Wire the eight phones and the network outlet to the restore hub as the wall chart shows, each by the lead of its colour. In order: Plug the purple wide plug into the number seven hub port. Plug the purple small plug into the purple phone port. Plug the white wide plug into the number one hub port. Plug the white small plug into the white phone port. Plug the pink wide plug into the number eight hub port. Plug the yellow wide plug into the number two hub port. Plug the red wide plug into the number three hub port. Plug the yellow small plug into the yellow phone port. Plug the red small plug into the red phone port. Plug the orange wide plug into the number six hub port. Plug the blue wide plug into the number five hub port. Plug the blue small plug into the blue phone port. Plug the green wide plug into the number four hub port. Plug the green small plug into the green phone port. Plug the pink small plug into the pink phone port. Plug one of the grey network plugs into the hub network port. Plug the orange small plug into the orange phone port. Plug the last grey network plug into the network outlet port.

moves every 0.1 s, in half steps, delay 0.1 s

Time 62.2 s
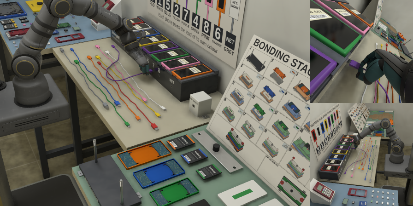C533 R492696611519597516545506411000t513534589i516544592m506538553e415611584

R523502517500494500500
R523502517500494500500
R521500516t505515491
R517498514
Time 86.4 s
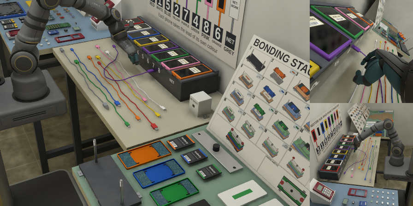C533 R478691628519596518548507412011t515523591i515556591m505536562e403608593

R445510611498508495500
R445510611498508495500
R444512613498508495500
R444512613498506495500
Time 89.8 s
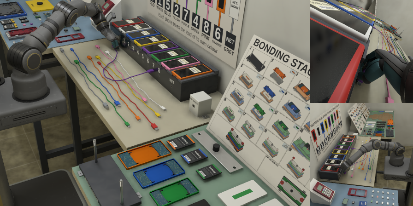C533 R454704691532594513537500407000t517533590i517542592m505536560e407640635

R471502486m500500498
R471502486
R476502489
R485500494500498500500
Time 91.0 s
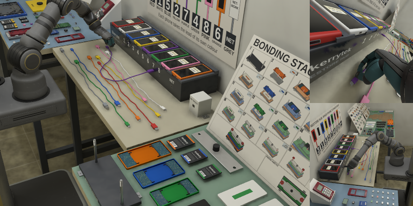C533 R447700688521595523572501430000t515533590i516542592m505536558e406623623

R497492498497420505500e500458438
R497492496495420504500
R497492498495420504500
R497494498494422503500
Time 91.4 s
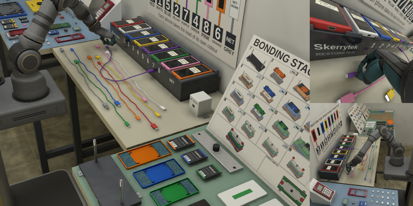C533 R445699688506596527596502471000t515533590i516542592m505536558e406616613

R496492500494422503500
R496492500495422502500
R497492501495422502500
R498492499495424502500
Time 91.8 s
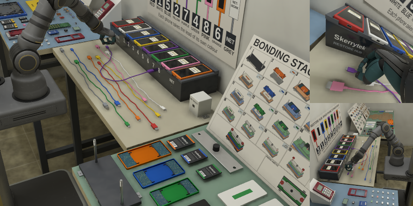C533 R444698688491597522597504522000t515533590i516542592m505536558e406611603

R502494501496436500500e535510462
R505494503498452499500
R505496503498470499500
R503498502500484500500
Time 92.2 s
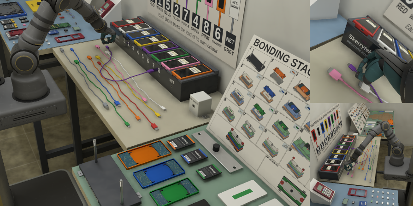C533 R443697688485598516585505553000t515533590i516542592m505536558e410612599

R503500499499492502500
hold
hold
hold
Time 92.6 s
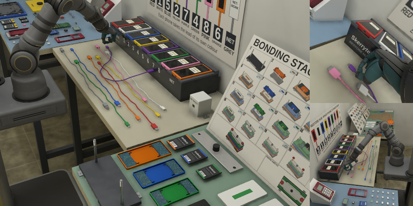C533 R444697689483598514580505559000t515533590i516542592m505536558e413614597

hold
R500500500t500501499i500500499
R500502500t500497500i499505500m500500502
Rt500493500i499510500m500499503
R501504498500502500500t500492500i498511500m500499503
R499512497500514500500m500500502
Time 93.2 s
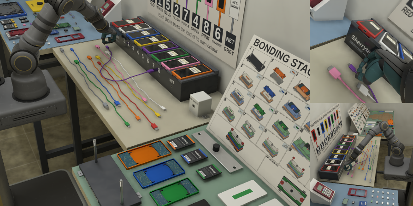C533 R444697689483598514580505559001t515529590i516549591m505536560e413614598

R497520496500526500500
R497528496500532500500m500501501
R499530497501528498500m500501501
R499528497500518500500t500500501
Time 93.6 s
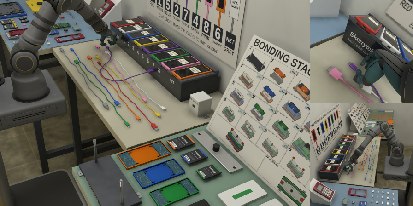C533 R443700688485598516587506549008t515525590i515554591m505536561e410613601

R501520498i500499500
R501514498
hold
hold
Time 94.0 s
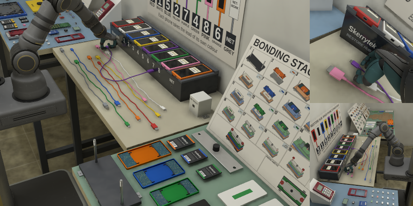C533 R444704688486598517590505542008t515524591i515554591m505537562e409614604

hold
Rt500502500i500498501
Rt500505500i500496501
hold
Ri501495500
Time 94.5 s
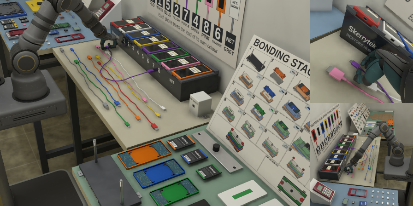C533 R444704688487598517590505542005t515527591i515552591m505537562e409614604

Ri501495500
Rt500502499
R500504500500500500500t500502500i500496501
Rt500503500i500496500
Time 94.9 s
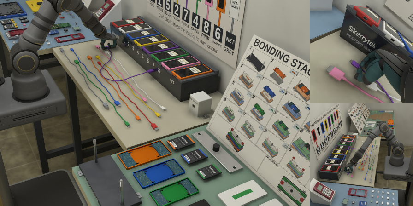C533 R444704688486598517590505542000t515530590i516548591m505537562e409614604

Rt500503500i500496500
R499502497t500499500i500499500
R499498497t501503498i501497498m500500499
R499492497i501496498
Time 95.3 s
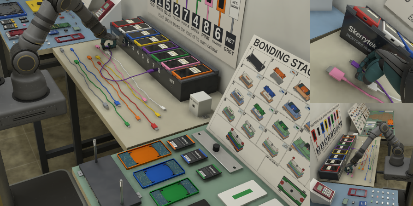C533 R444704688487598517591505542000t515531590i516546591m505537562e409614604

R502472497m500500498
R505454491500506500500t500503499
R518448467500522500500
R530454439501542498500m500500499
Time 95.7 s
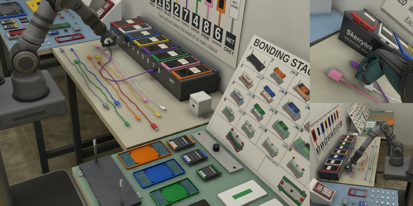C533 R444698687487598518592505539000t515531590i516545591m505537560e407611601

R541464418501556498500m500500498
R544470408501562498500t500504498
R548472405501564498500t500505498i500496498
R545472406501564498500m500500499
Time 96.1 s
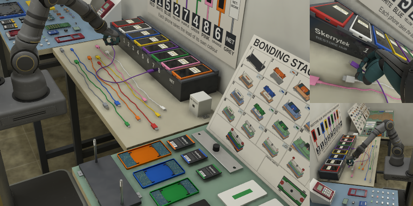C533 R451693674494598521599504510000t515531590i516545591m505537558e400607598

R547474407499564497500t501506497i501495497
R544474408498562499500t501507497i501494497
R547474407498564499500t501507496i501493496
R547474407498564499500t501508496
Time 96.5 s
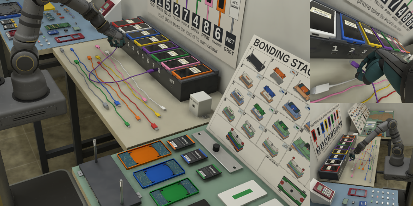C533 R459689659503598522596503473000t515532590i516545591m505537558e395605595

R547474407499564497500i502492496
R547476407499562497500t501509495i502492495
R546474409499562497500t501510495i502491495m500500499
R548474410497562498500t501511494i502490494m500500498e523506492
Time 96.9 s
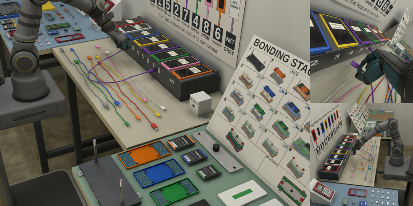C533 R467684643512597519579502439000t515532590i516545591m505537557e393604594

R551480416497562498500t501510495i502491495
R553488429498556499500t501511494i502490494m500500498
R552500456498540499500m500500498
R546510482498522499500
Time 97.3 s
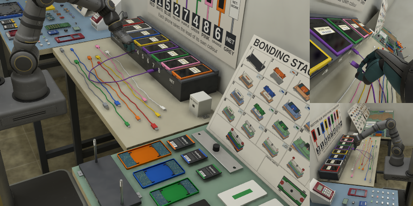C533 R476681629518597513554501416000t515532591i516544592m505537555e398606593

R532512500m500501498
R519510504
hold
hold
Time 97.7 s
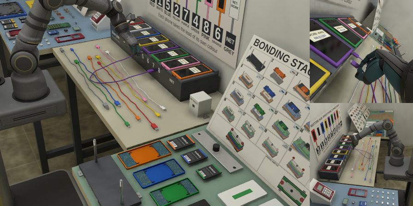C533 R481683628519598511548500412000t515532591i516544592m505538553e404608594

hold
hold
R508498502499500502500
R515496506497502505500
R518496508
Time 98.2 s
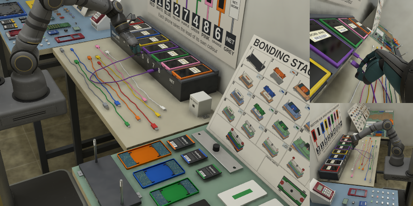C533 R482683628519598510548500412000t515532591i516544592m505538553e406609595

R516498509498500503500
R512498507
R510498506
hold
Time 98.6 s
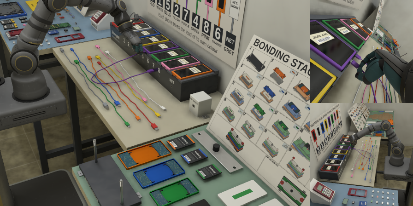C533 R484683630517598509548500412000t515532591i516544592m505538553e408611596

Rt502512493i502489493
Rt502514491i502487491
Rt503516489i503485489
Rt503518488i504484488
Rt503521485i504481485
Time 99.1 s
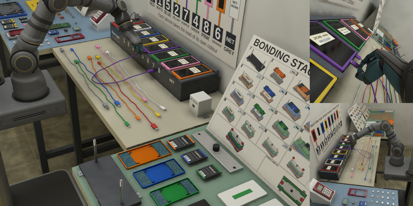C533 R484683630517598509548500412000t514532591i516544592m505538553e409611596

R507498504t504521485
R509498505
R512496507
R512496507
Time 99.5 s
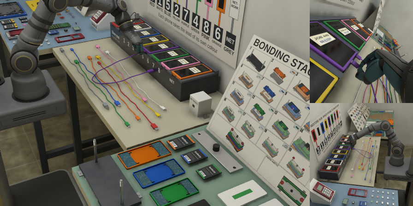C533 R485682630517598509548500412000t514533591i516544592m505538553e409611596

R512496507
R509498505
hold
hold
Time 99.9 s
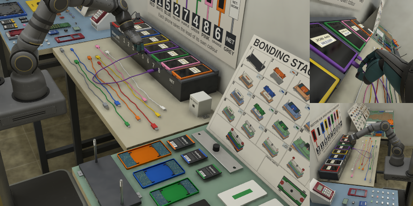C533 R485682631517598509548500412000t514533591i516544592m505538553e410612597

R510500506
R514500508
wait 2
R510500506
R507500504
R505500503
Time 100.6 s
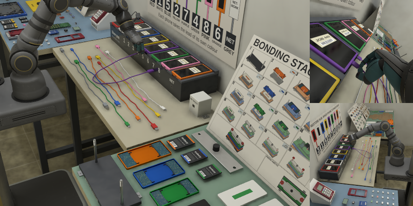C533 R486682631517598509548500412000t513533591i516545592m505538553e410612597

R504500500
hold
R504500500
hold
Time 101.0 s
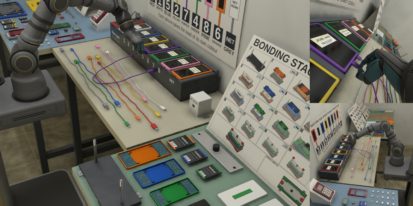C533 R485682631517598509548500412000t513533591i516544592m505538553e409612597

hold
hold
Rt504518487i504483486
R503500502t503508494i502493493m500499504
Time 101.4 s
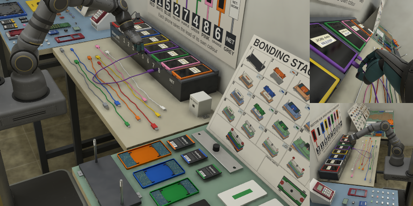C533 R485682631517598509548500412000t513533591i516544592m505538553e409612597

R502500501t501495500i499506499m500499508
Rt501490500i499511500m500499505
Rt501489501i499512501m500500503
Rt501490501i499509501m500500502
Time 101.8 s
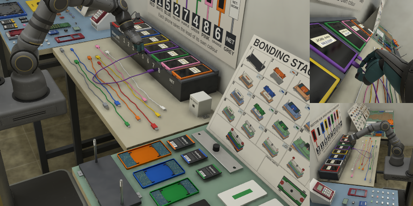C533 R485682631517598509548500412001t514529590i515549591m505536559e409611597

Rt500497500i499503500m500500503
Rm500500503
Rt500502500i500499500
Ri500499500
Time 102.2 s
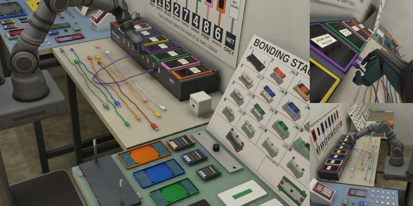C533 R486682631517598509548500412012t514522591i514557592m505536562e409611597

R495490497t500501500
R486476492
R471470495502490501500
R452476508502474501500
R441494529502454501500
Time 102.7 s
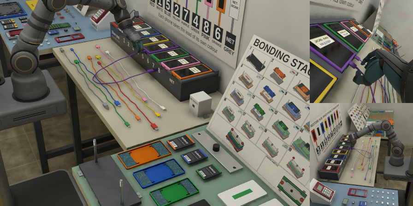C533 R483679630517598510549500413011t515523591i514556592m505536562e406610595

R439512548502440501500
R443526562502430501500
R447532567501426503500
R448534569503426504500
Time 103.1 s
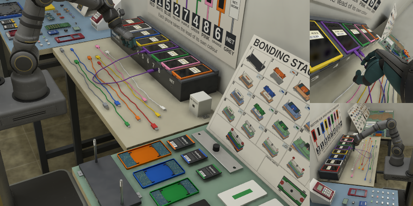C533 R472681639512598516577501437011t515523591i514556592m505536562e394604593

R448534569503426504500
R449534570503426502500
R449534570503426502500
R449534570501428503500
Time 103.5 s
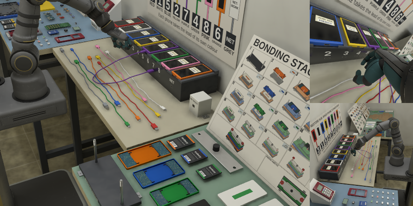C533 R464686649504598520595502470011t515523591i514556592m505536562e391603592

R449534570501428503500
R449534570501428503500e526506498
R450534569503426504500
R454530562503434504500
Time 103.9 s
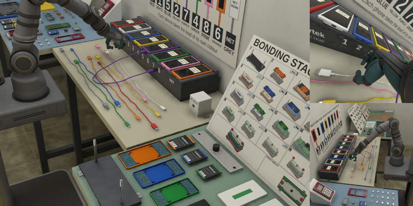C533 R453693663493598519598504518011t515523591i514556592m505536562e394604592

R465524551501446503500
R476516535502464501500
R488508518502480501500
hold
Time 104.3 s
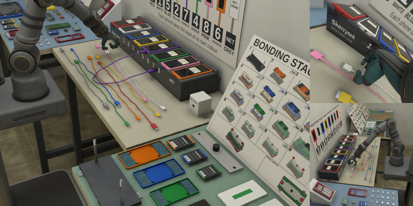C533 R447696671486598516589505546011t515523591i514556592m505536562e399606592

R499500502
hold
hold
hold
R504520500500496500500t500502500i500498500
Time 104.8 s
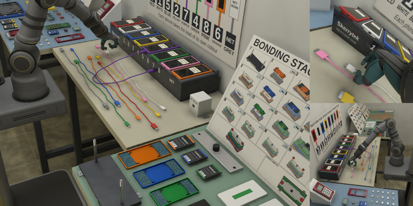C533 R446697672485598516587505549011t515523591i514556592m505536562e400606592

R504540500500494500500t500504498i501495498m500500499
R503546502t500501500i500498500m499500500
R500536500500496500500t500504498i501495498m500500499
R500520500t501510496i502490496m500500498
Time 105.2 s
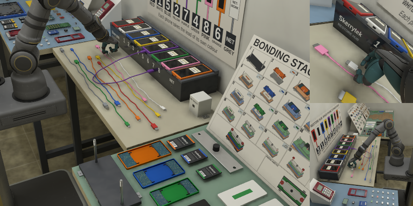C533 R447703672485598516586505551006t515526590i515553591m505536562e403608595

R501510498t500499501i500501501m500500501
Rm500500501
R501502498
Rt500496501i499505502
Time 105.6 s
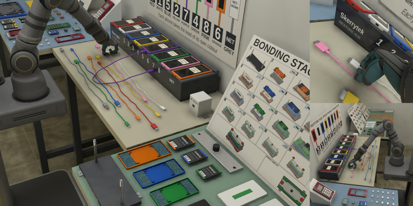C533 R447704672485598516585505552004t515527590i516550590m505536562e403608596

Ri499505502
hold
Rt500501501i500500502
R503502499t500504500i500497501
R503500499
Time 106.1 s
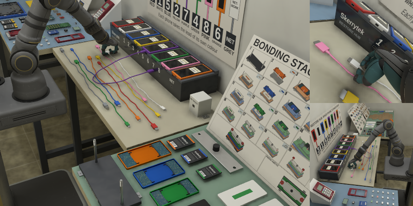C533 R447704672485598516585504552006t515525590i515552591m505536562e403608596

Rt500504500i500496501
Rt499503500i500496500
Rt500503500i501495500
Rt500503500i501495500
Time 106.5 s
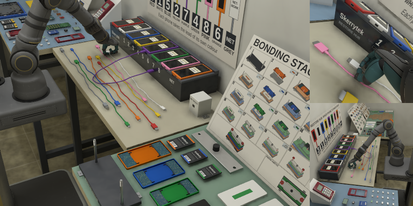C533 R447704672485598516585504552000t515529590i515548592m505536562e403608596

Rt500503500
R500502500t500503498i500497498
Rt502512493i502489493m500500498
Rt503519488i504483487m500500497
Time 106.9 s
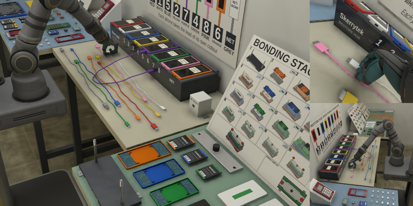C533 R447704672485598516585505552000t515531590i516545591m505536562e403608596

R500496500t503520487i504482486
R501490498m500500497
R506472490500502500500t503517489i504484488
R511458481500508500500t502513492i503487492m500500497
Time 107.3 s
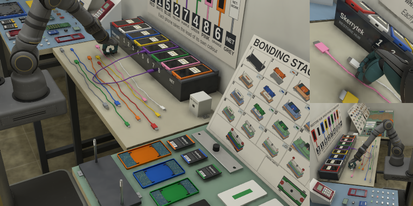C533 R447703672485598516585505552000t515533590i516544591m505536558e403608595

R511458481500524500500t501509495i502490495
R506468485500542500500i502491495m500500497
R502480492500556500500
R501484498503564499500m500500498
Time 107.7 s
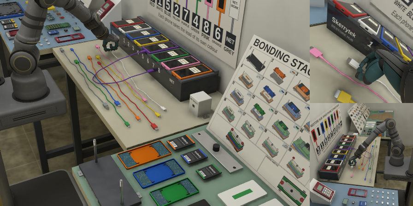C533 R448697669488598518592505538000t515532590i516544592m505536555e397605594

R500488500502566497500t501508496i502492496m500501498
R498492503502568497500t501505498i501495498m500501499
R498494503502566497500t501504498i501496498m500500501
R497494505502566497500m500500503e521514528
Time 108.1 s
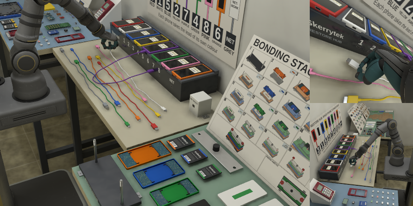C533 R448696669495598522600504505000t515532591i516544592m505537553e395605598

R498492503501566498500
R497494505501566498500m500500503
R497494505501566498500
R497494505499566497500
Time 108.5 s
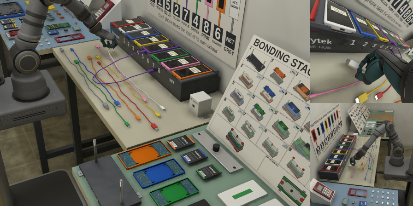C533 R448694670505597522594503466000t515531591i516545592m505537556e398608603

R498494503499566497500
R499496506499566497500
R505500507499564497500
R511504513498560499500t501506497i501494497
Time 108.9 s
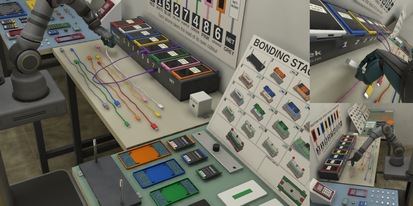C533 R448693671515597518574501433000t515531591i516545592m505537558e402613611

R523512515498546499500
R529516518498532499500t501507496i501493496m500500499
R525514512t501508496
R515508506i501492495
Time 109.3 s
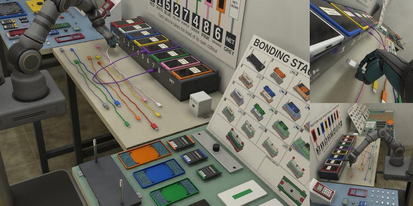C533 R451695674520597512551500414000t515531591i517544592m505537557e407620619

R506502501501502498500t501509495m500500499
Ri501491495m500500498
Rt501510494i502491494
Rt501511494i501490494m500500498
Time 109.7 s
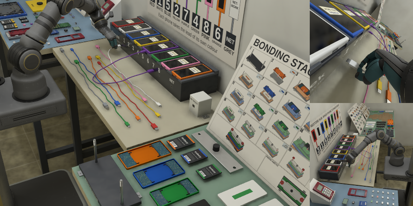C533 R453696675521597511548500412000t515532591i516544592m505537556e408623621

Ri501490494m500501498
R503500499
R512500500502502501500
R521500500502504501500
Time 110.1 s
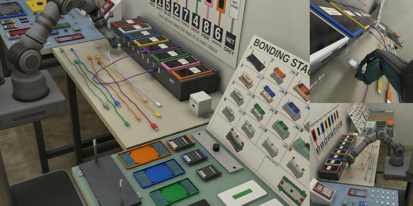C533 R453696675522597511548500412000t515532591i516544592m505538553e408623621

R521500503
R516500504
R510500503
hold
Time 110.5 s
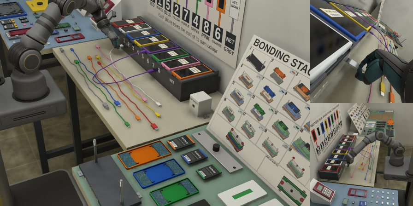C533 R456697675521597512546500411000t515532591i516544592m505538553e409624622

Rt502512493i503489493m500500499
R504498500t502514492i503487491
Rt502516490i503486489
Rt503518489i504484488
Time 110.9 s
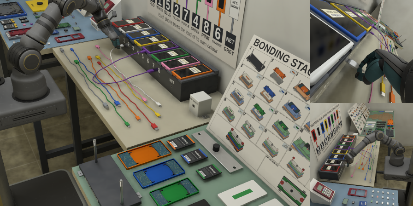C533 R456696676521597512547500411000t515532591i516544592m506538553e409624622

Rt503518488i504484487
R504498500500502500500i504483487m500500501
R506498506498506499500t503519487i504483486
R509496509498512499500i504482486
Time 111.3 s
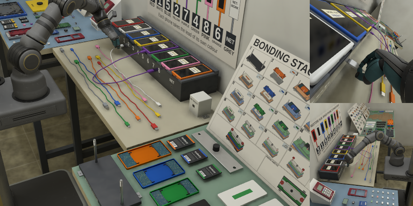C533 R456696676521597511546500411000t514532591i516544592m506538553e409625622

R514496512498514499500t503520486i504482485
R517498511498512499500
R523498513t504521485i504481484
R524498514
